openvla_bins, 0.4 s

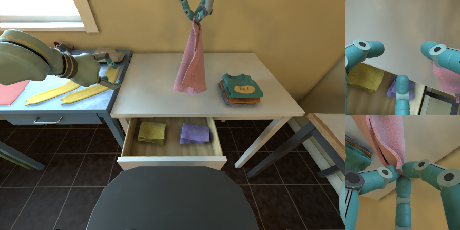R 69 -289 396, -4 30 95, -36 -89 26, 4, tips 0 -11 145, 12 1 144, -5 5 143. L -218 -141 499, 32 -11 94, 26 -95 -20, 50, tips 0 33 147, 28 -16 147, -28 -16 147. Base. Head 0 49. Camera 1294, 0 -66 -75

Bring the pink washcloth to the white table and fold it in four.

128 128 128 128 128 128 0 128 128 128 128 128 128 128 128 128 128 128 128 128 128 128 89 128 128 128 128 128 128 128 128 128 128 128 128 128 128
